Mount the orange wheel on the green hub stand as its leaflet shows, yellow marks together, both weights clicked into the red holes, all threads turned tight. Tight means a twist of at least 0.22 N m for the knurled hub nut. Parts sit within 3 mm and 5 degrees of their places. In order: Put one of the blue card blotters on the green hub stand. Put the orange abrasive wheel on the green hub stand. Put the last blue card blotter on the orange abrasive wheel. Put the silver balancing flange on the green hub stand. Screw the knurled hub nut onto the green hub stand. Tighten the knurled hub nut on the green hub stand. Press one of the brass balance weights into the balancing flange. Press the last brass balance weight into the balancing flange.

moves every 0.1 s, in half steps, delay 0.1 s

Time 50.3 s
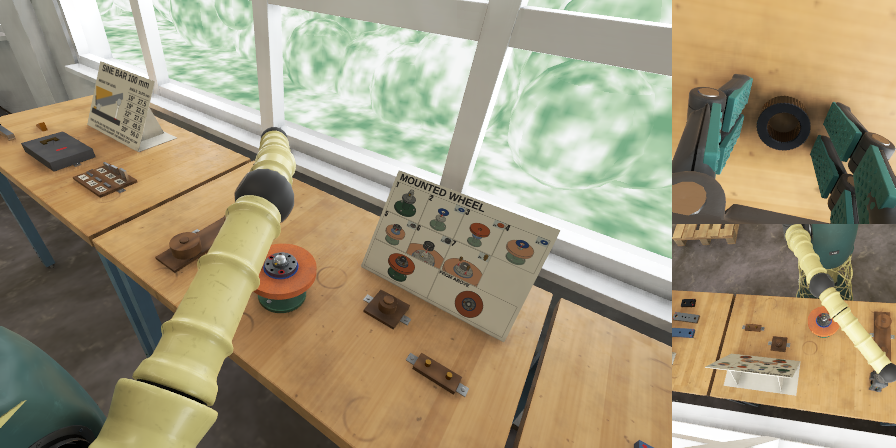C538 R459686516500600500567500574060e471604399

R501500498500500500460
R500498500500500500460
R500498500500500500460
R498500499500500500463
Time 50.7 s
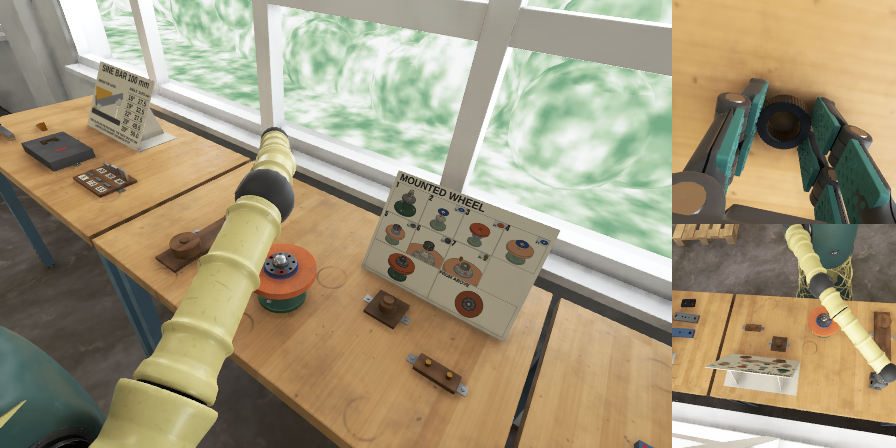C538 R459686517500600500567500574037e471604399

hold
hold
R500490496500496500500
R502472485500492500500
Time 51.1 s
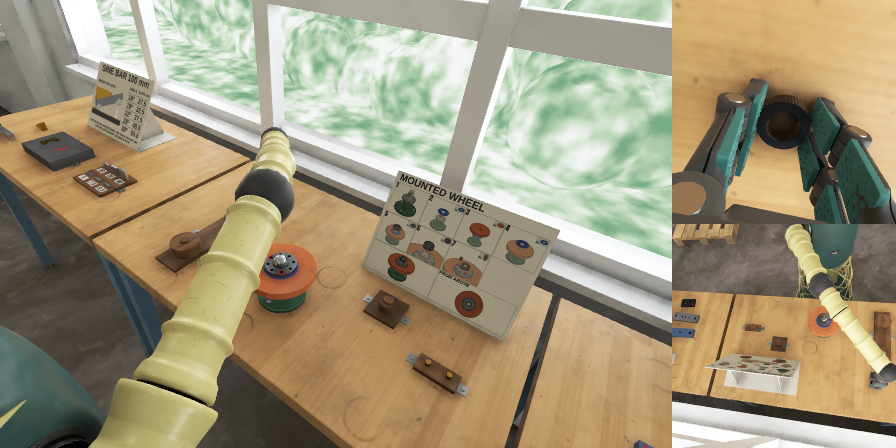C538 R459686516500600500567500574037e471604399

R506454464500480500500e540438473
R510446438500466500500e564414455
R514446417500452500500e577404442
R514448405499440502500e582408433
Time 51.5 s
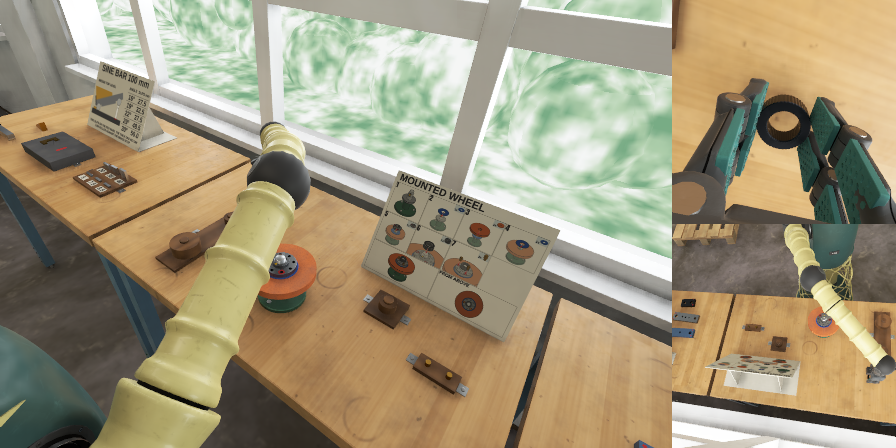C538 R461677507501600501552499586037e480591394

R515448401499430502500e583418427
R515450401497424501500e581434428
R516454399497420501500e581450428
R514456398497416501500e583460424
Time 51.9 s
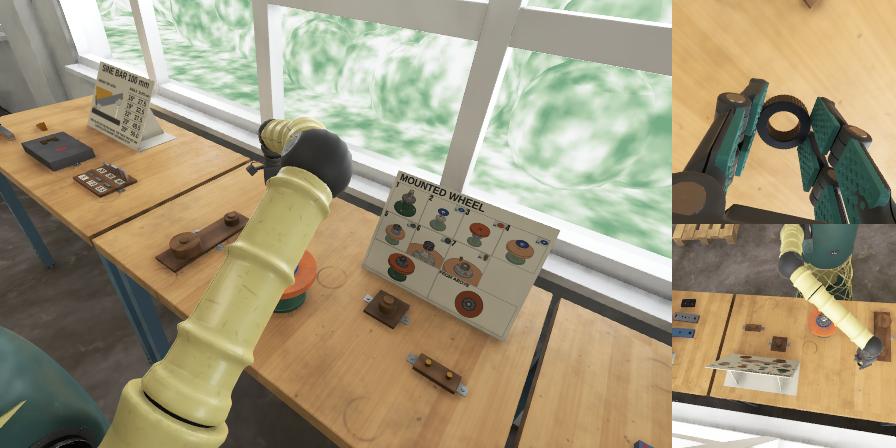C538 R464666485500600501501499600037e497573378

R514458398497414501500e582470426
R517460397497412501500e580476425
R517462397497412501500e578486424
R516464399498412499500e575492422
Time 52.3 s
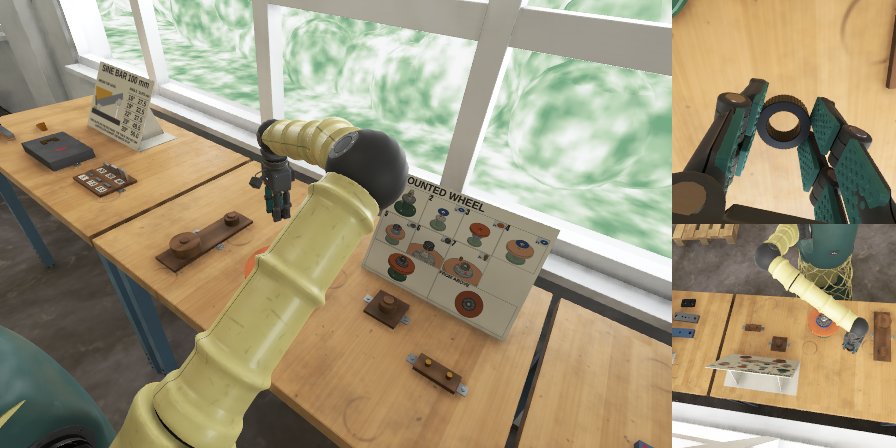C538 R468658463500600501440499580037e515565361

R517466397498414499500e572498422
R515466396497418501500e572502420
R516468395497422501500e567506419
R516472395497426501500e564510417
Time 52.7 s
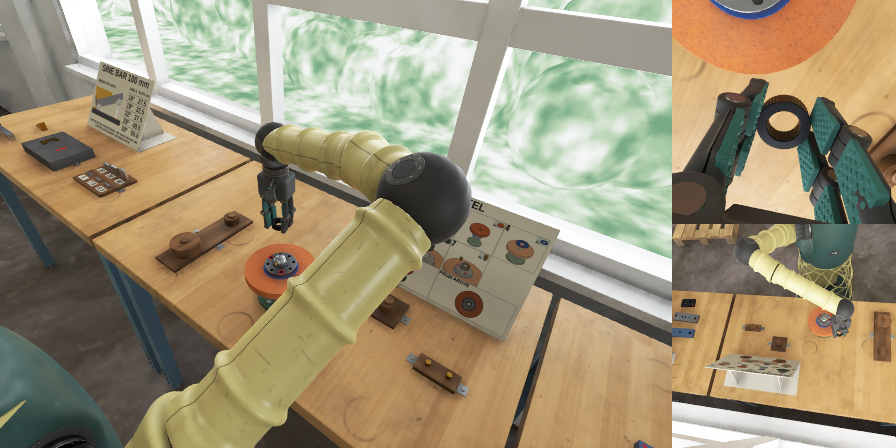C538 R472650441500600501404500529037e531564344

R515480396497436501500e559514421
R517490402497446501500e553518427
R513502419498458499500e541518443
R509516449498474499500
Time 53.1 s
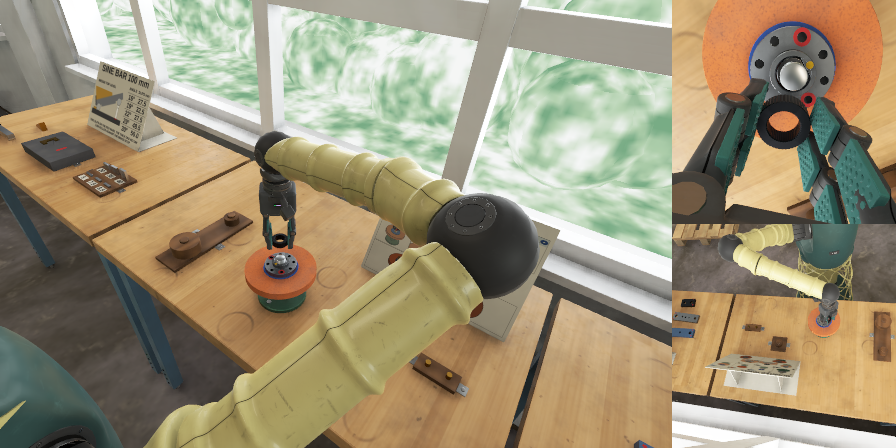C538 R475647419500600501401500484037e544566326

R503518476497486501500
hold
hold
hold
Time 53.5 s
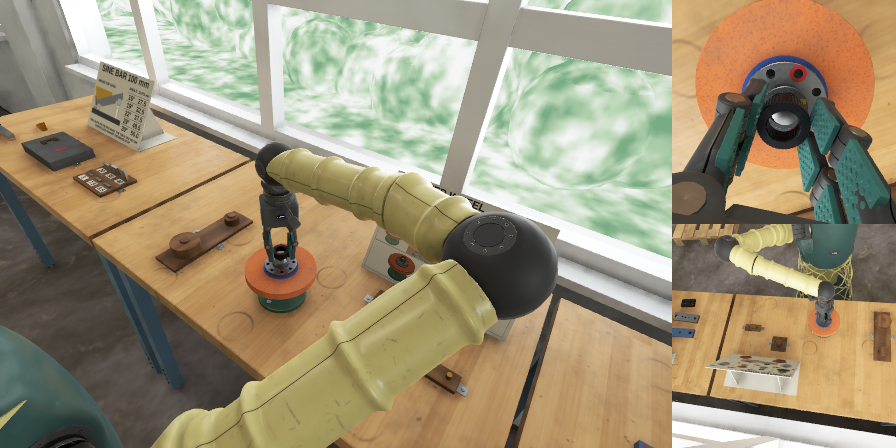C538 R476650414500600500403500475037e548569321

hold
R498508499
R498516499
R497518501
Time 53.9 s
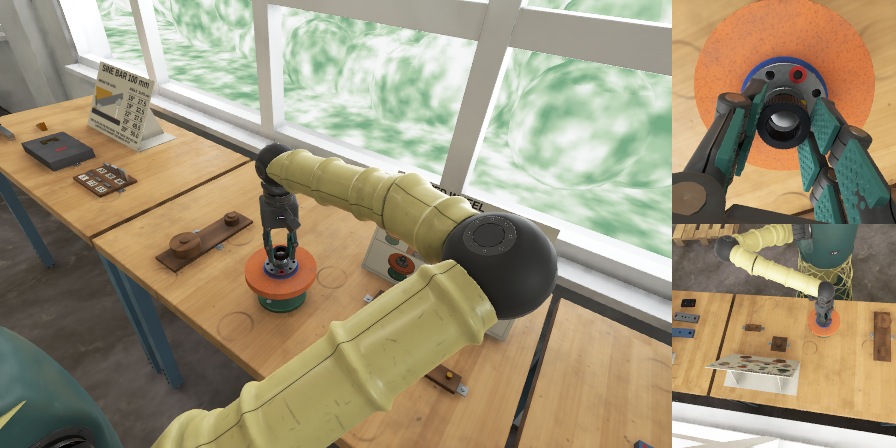C538 R476651414500600500403500475037e548569321

R499514502
R500508500
R501506498500506500500
R501506498498544499500e493490500
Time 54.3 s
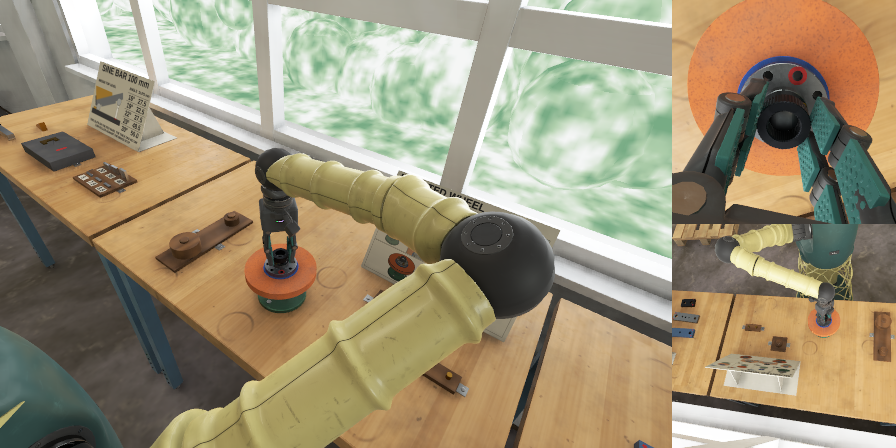C538 R476653414499600500403500476037e548570322

R500506500498584499500
R500506500498602499500e477464500
R501506498498606499500
R501506498498608499500e474460496
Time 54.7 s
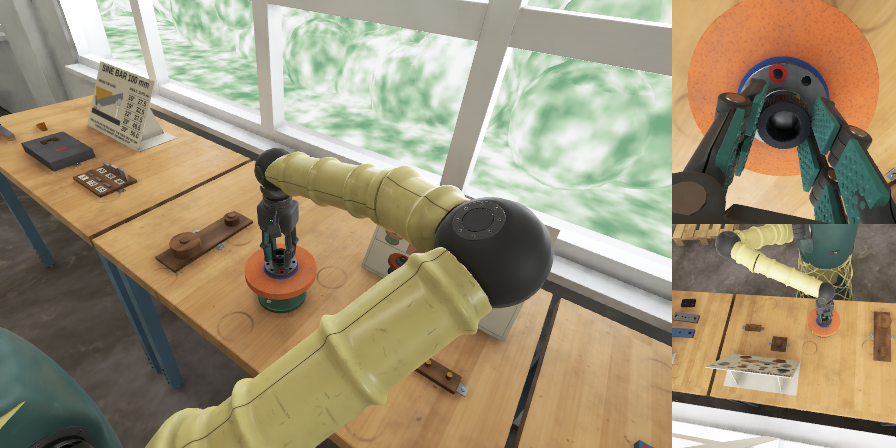C538 R475653414500600500406499535037e545565321

R503506499498612499500
R503504499498612499500e466456498
R503504499498612499500
R503504499498614499500
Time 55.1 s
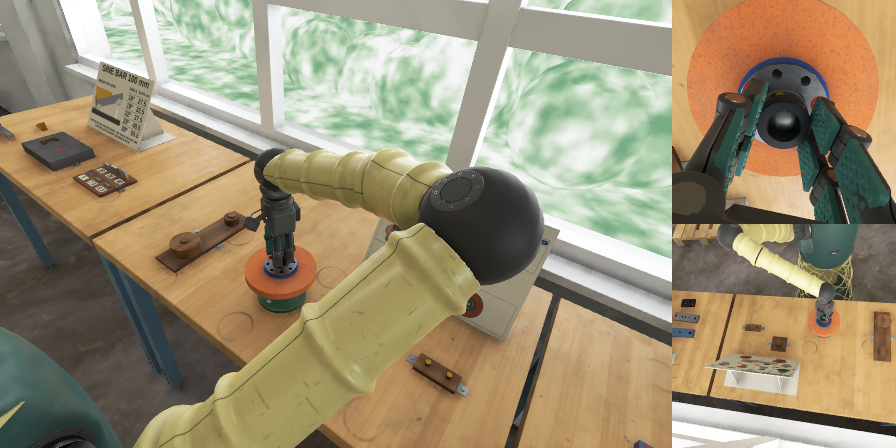C538 R475653414500600501462499593037e539556320

R503504499498612499500e453448499
R503504499498610499500
R504504498498612499500
R504504498498612499500e437446503
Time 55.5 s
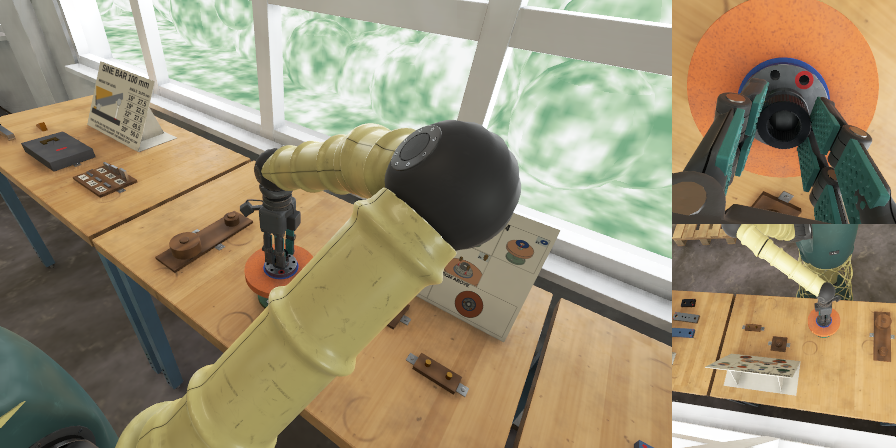C538 R475653414500600501543499590037e529544320

R504504498497614501500
R504504498497612501500
R502504497497612498500e414446510
R502504497497612498500
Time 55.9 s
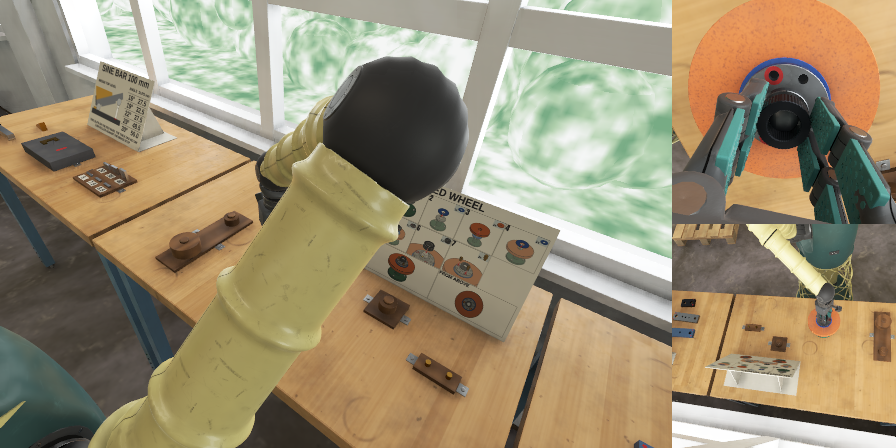C538 R475653414499600501596501527037e514532320

R502504497498610499500
R502504497498612499500
R502504497497614498500e395460517
R502504497497612498500
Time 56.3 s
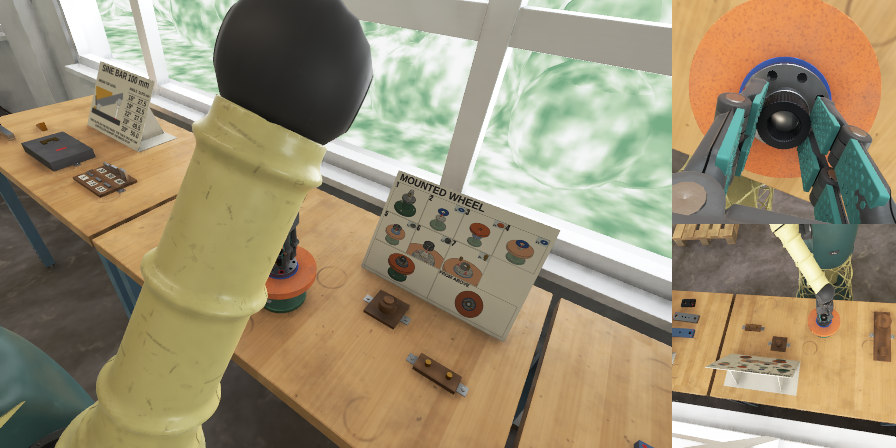C538 R475653414499600501585501448037e494522321

R502504497498612499500
R502504497497612498500e389478523
R502504497497614498500
R504504498497612498500
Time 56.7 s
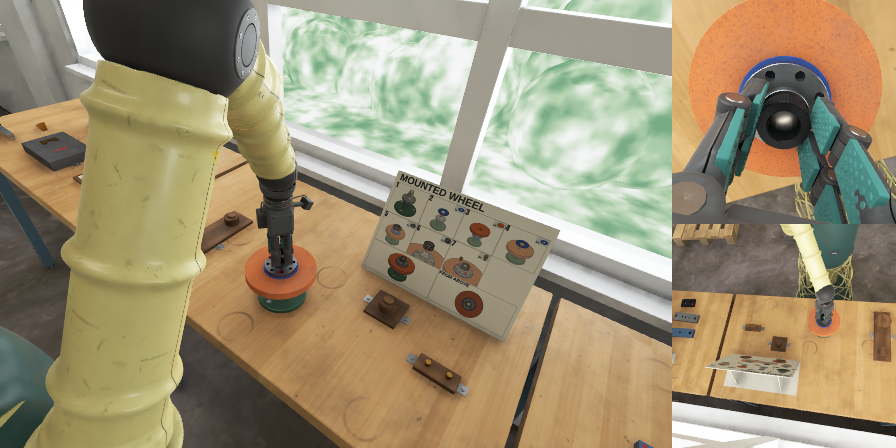C538 R475653414499600501518501402037e473516325

R504502498497610498500e388498529
R504502498497612498500
R504502498497612498500e387510533
R504502498497606498500
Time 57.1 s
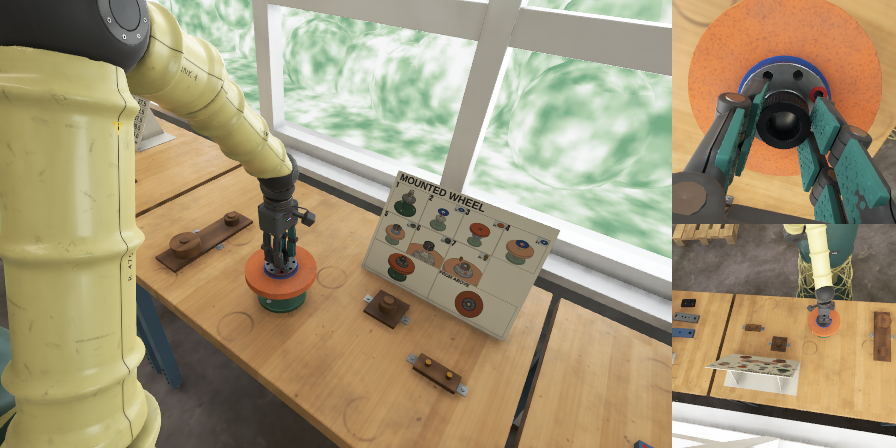C538 R475653414499600501439500421037e450515329

R504502498497598498500e405520530
R504502498497594498500e445514520
R504502498498594499500e476508511
R504502498498586499500e492504505
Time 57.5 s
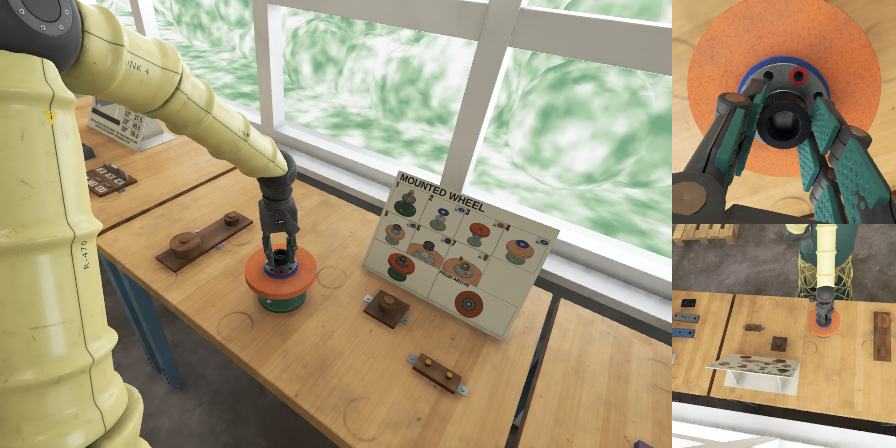C538 R475653414500600501402500482037e433517334

R504502498498556499500
hold
hold
hold
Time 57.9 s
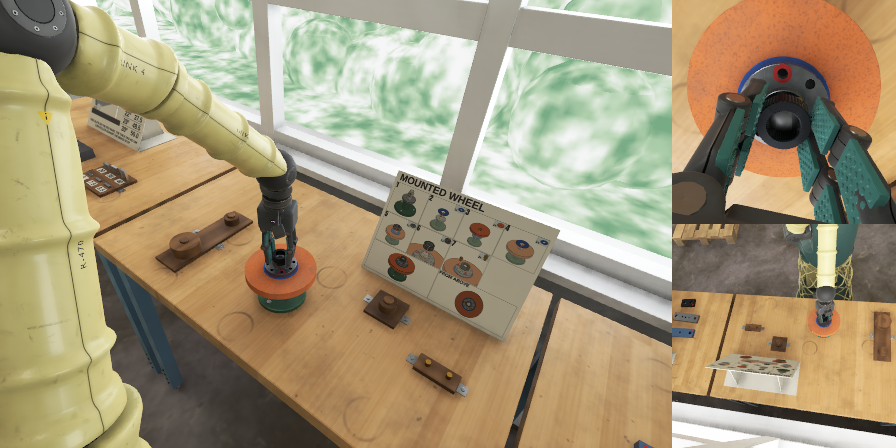C538 R475653414500600500401500515037e431518335

R504502498498500499515
hold
hold
hold
R500500500500476500500e531492491
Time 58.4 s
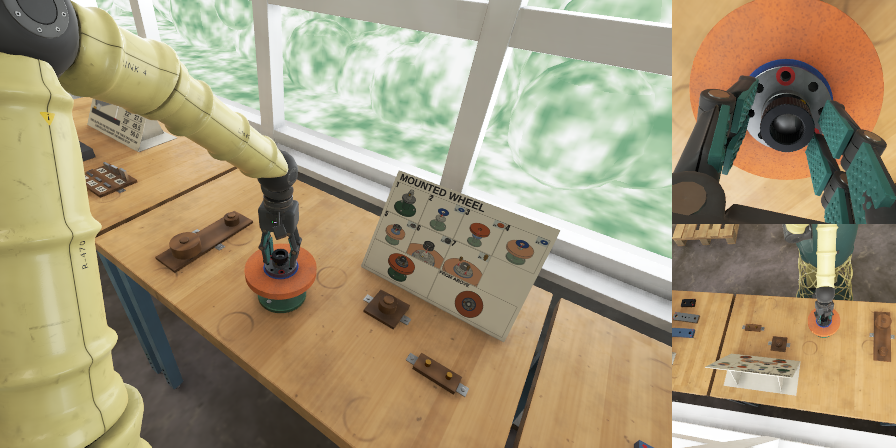C538 R476654414500600500401500515052e431518335

R499500502500432500500
R500500500500400500500
R500500500500390500500e607486473
R498498499499390502500
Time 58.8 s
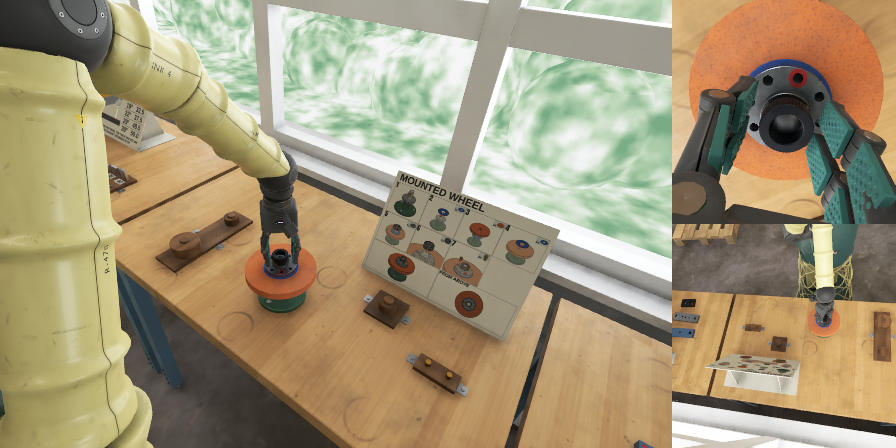C538 R476654414500600500404500471052e443516332

R500498500499390502500
R500500500501390503500
R497500501502388501500e611512477
R498500499500390500500
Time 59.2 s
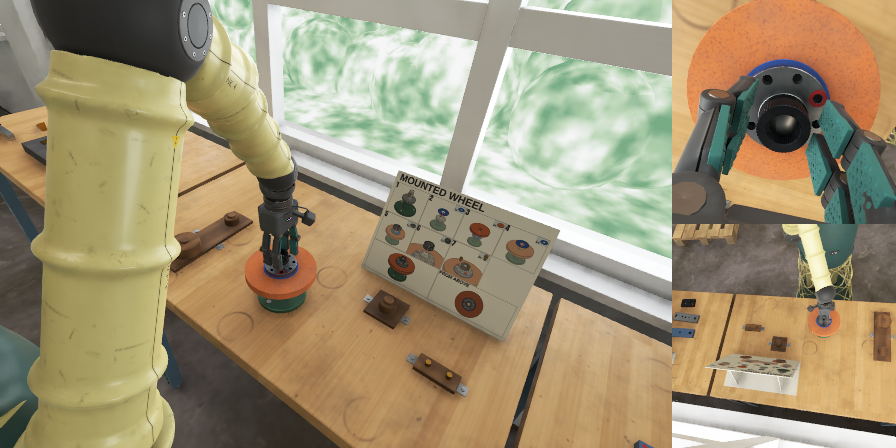C538 R476654414500600500458500409052e466515326

R500500500500392500500e605526483
R499500502500392500500
R500500500500390500500e605538488
R498500499499390502500
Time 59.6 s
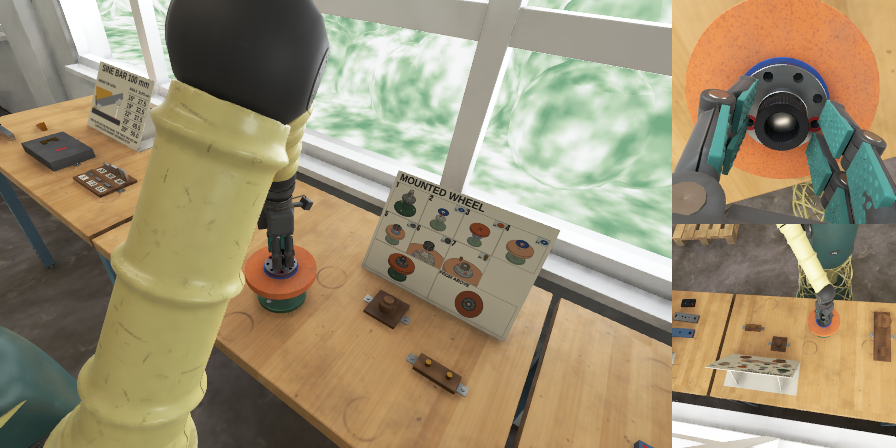C538 R476654414500600500539500408052e489520322

R498500499499390502500
R500500500500392500500e591550494
R497500501500390500500
R499500502500390500500e582556497
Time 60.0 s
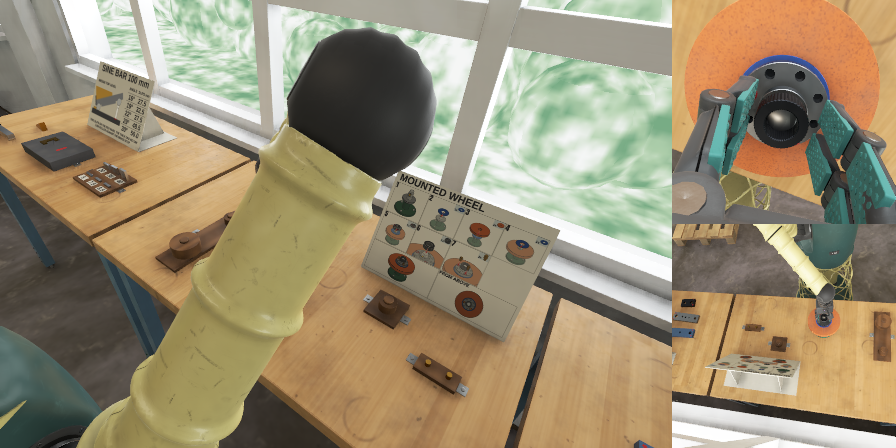C538 R476654414500600500594500467052e510530320

R500502500500392500500
R498502499500390500500
R497500501499390502500e564558500
R497498501499392502500
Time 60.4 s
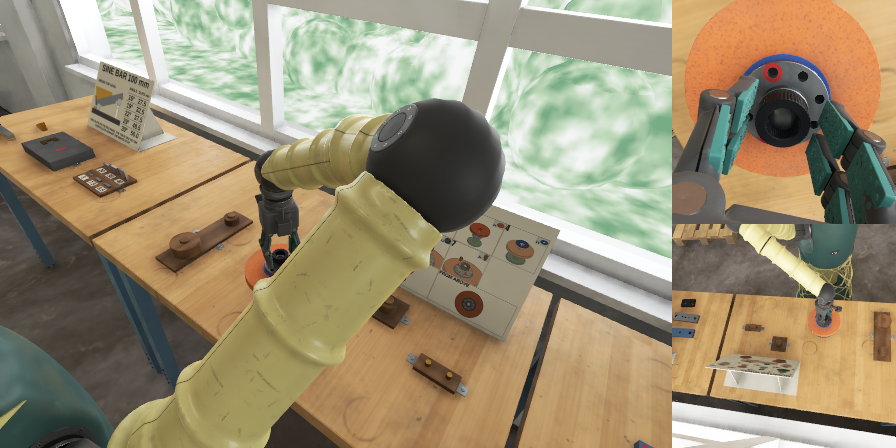C538 R476654414501600500588499548052e526541320

R500500500502390501500e554556501
R500500500502390501500
R498500499500390500500e542552505
R497502501500392500500
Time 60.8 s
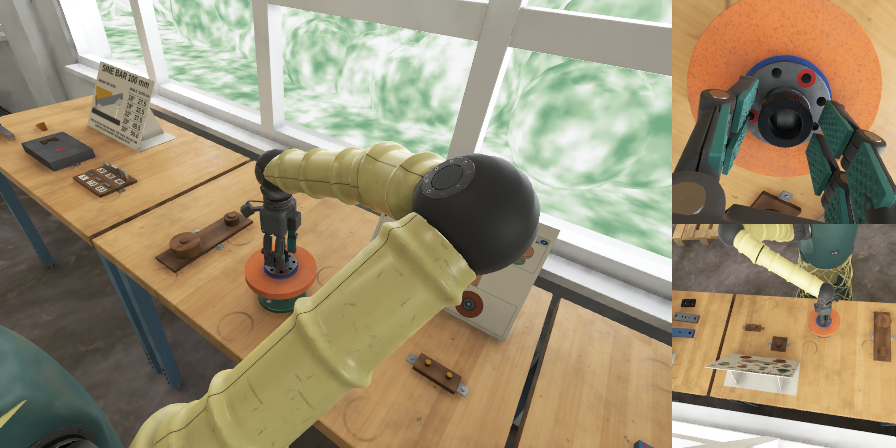C538 R476654414500600500523500597052e537553320

R499502502500394500500e532546506
R500500500500394500500
R498500499500396500500e526542504
R498500499500396500500
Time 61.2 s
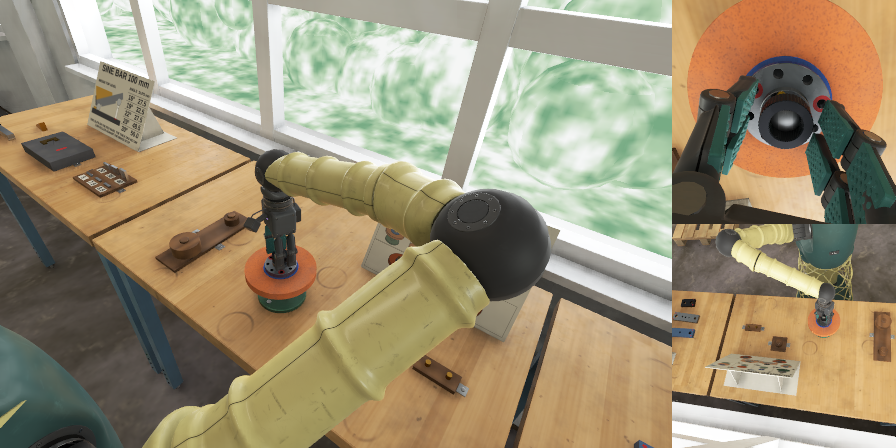C538 R476654414500600500445500584052e544563321

R500500500500396500500
R499500502500408500500e518532504
R497500501500448500500
hold
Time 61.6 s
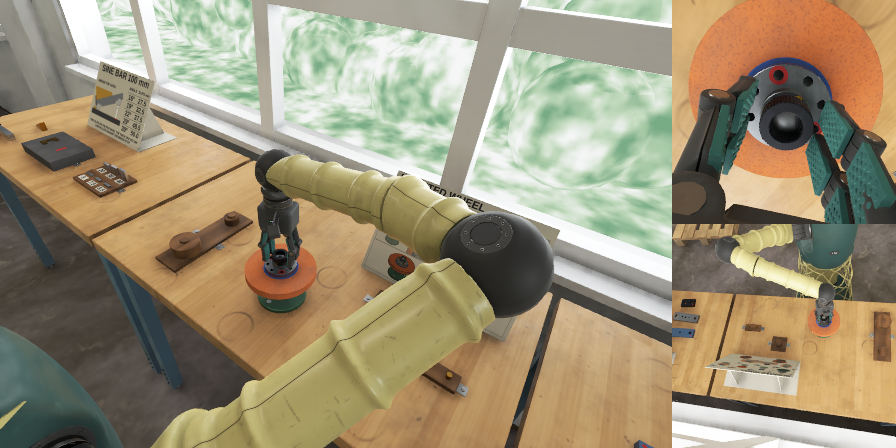C538 R476654414500600500403500523052e549571322

hold
hold
hold
R500500500500500500460
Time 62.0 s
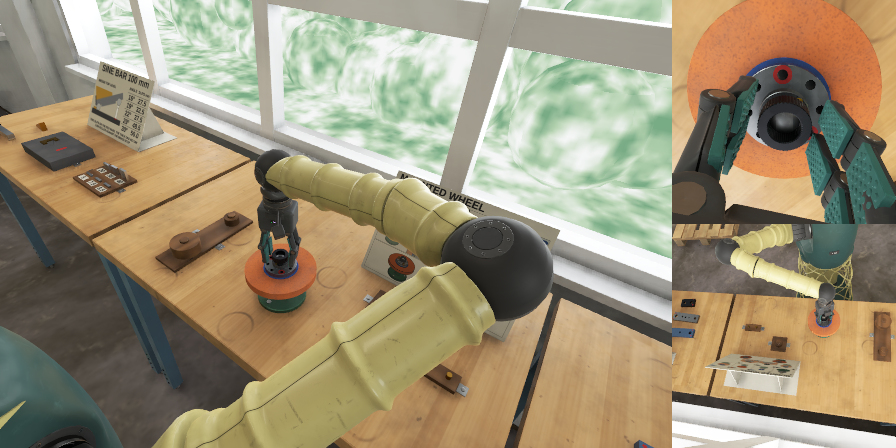C538 R476654414500600500401500516052e549572323

R500498500500500500460
R498498499500500500460
R501500498500500500490
R501500498500514500490
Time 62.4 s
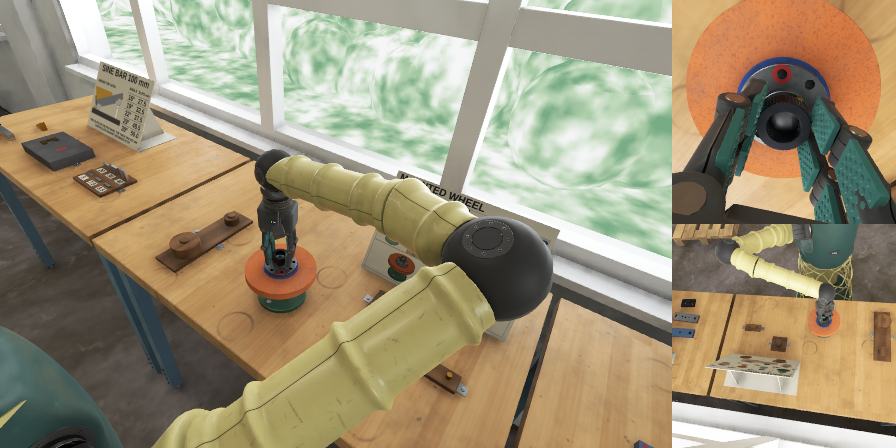C538 R475654414500600500401500516037e549572323

R501500498500554500490
R501500498500588500500e487474494
R501500498500604500500
R503500499500606500500
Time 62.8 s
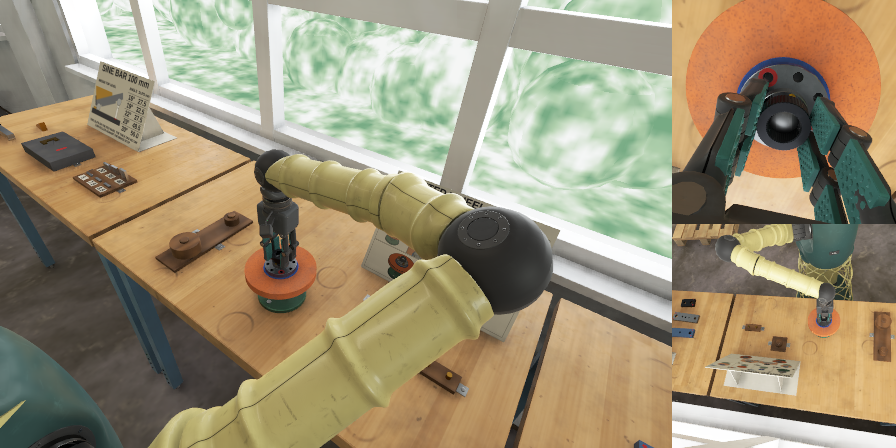C538 R475654414500600500418500558037e547568322

R503500499500608500500e475462494
R503500499498606499500
R503500499498610499500e469456497
R503500499498612499500
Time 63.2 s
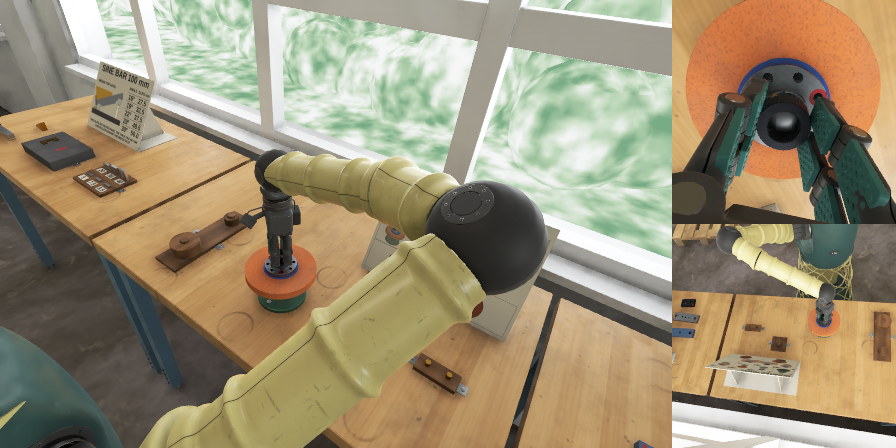C538 R475654414500600500485500599037e542560321

R503500499498612499500e462452497
R504500498498610499500
R504500498498610499500e452446498
R502500497498614499500
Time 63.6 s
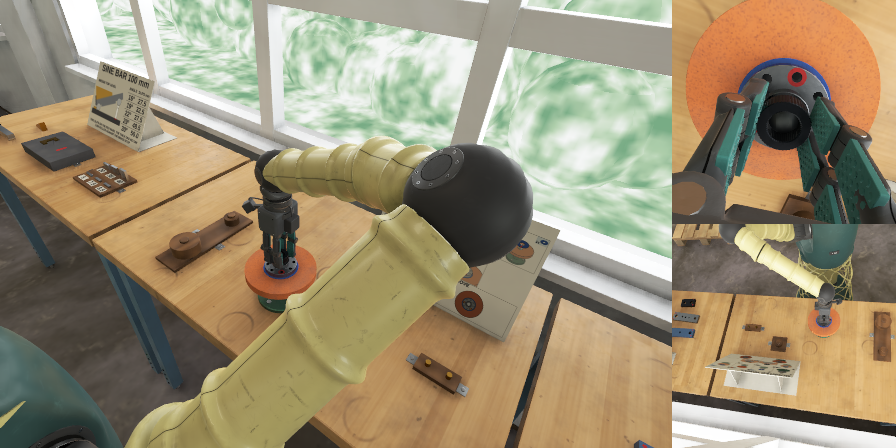C538 R475654414499600501563500578037e534550320

R502500497498614499500e438444501
R502500497496612500500
R502500497497612501500e429446505
R502500497497612501500
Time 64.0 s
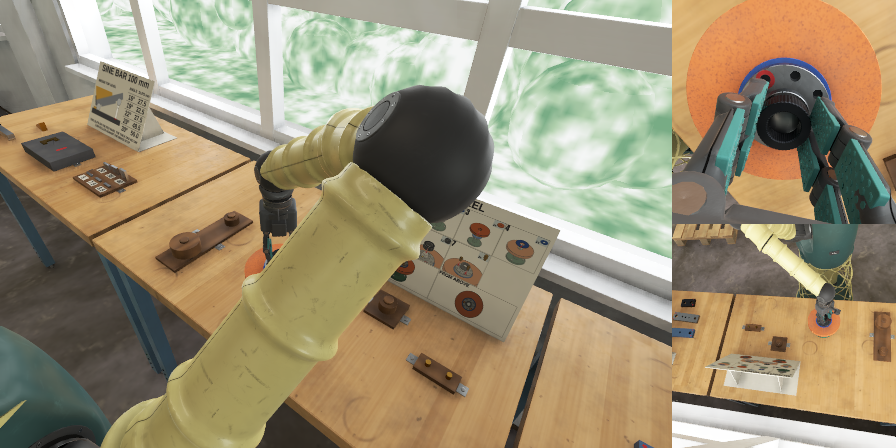C538 R475654414500600501600500506037e521538320

R502500497498612499500e416448506
R502500497498612499500
R502500497498614499500
R502500497498612499500e400456513
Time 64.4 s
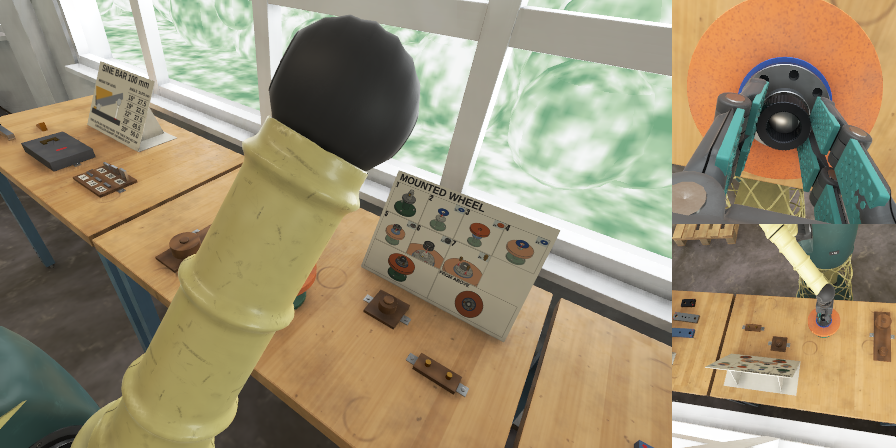C538 R475654414499600501571501429037e504526321

R502500497498610499500
R502500497498612499500e393468516
R502500497497614498500
R502500497497614498500e387478522
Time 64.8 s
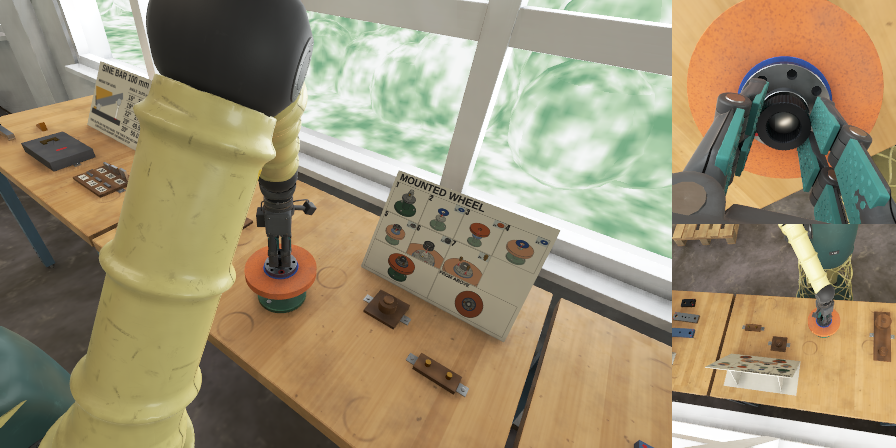C538 R475654414499600501496501400037e483518323

R502500497497612498500
R504500498497612498500e387492526
R504500498497614498500
R504500498497612498500e389506530
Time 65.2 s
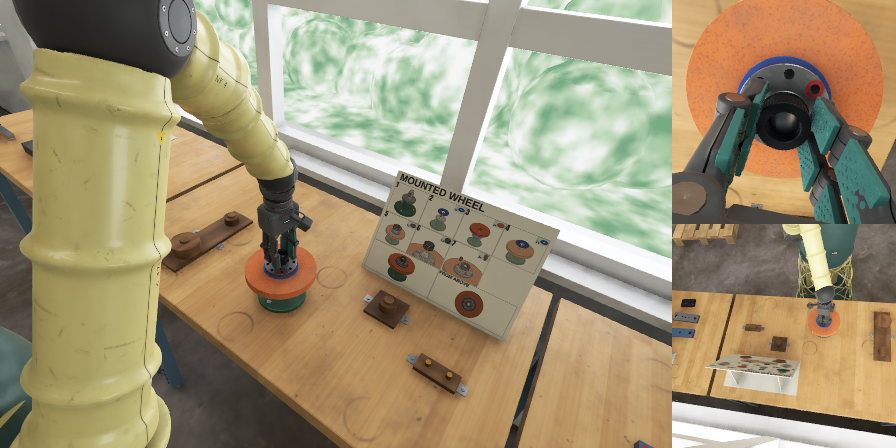C538 R475654414499600501423500436037e460515327

R504500498497612498500
R504500498498608499500
R504500498498570499500
R504500498498526499500
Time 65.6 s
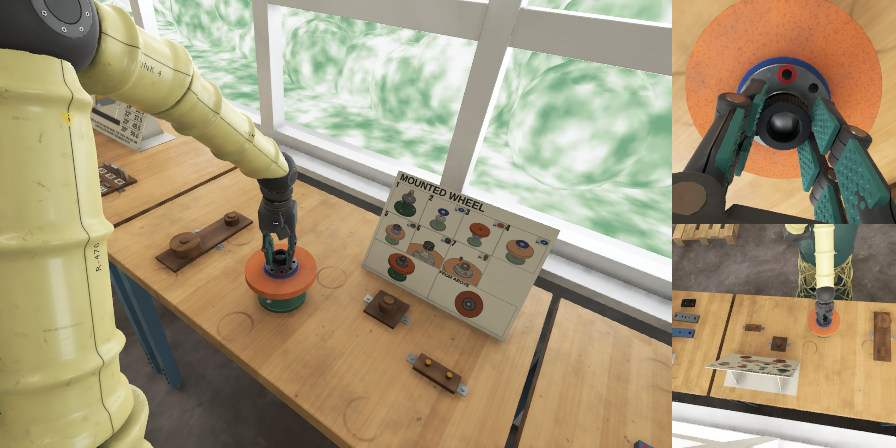C538 R475654414500600501400500510037e437516333

hold
hold
R504500498498500499515
hold
